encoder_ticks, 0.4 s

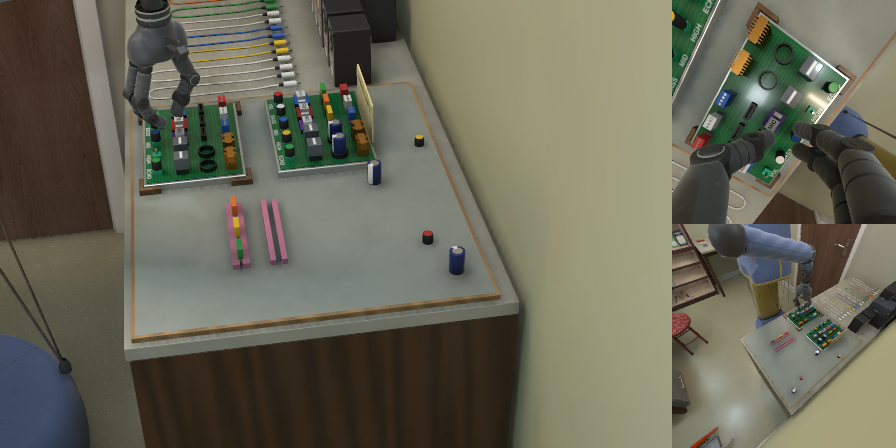R joints 112 17 -109 126 -68 10 -21, 548 34 95, 0 0 -100, -78 -62 0, 21, tips 0 -23 177, 15 21 178, -15 21 178. Torso joints 607. Base. Camera 878 -1715 1112, -1 81 -59, 100 0 -3
3318,2240,810,3476,1270,2162,1804,21,0,-23,177,15,21,178,-15,21,178,607,0,0,2048

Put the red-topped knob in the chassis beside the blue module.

3324,2310,760,3378,1266,2182,1632,21,0,-22,177,15,21,178,-15,21,178,607,0,0,2048
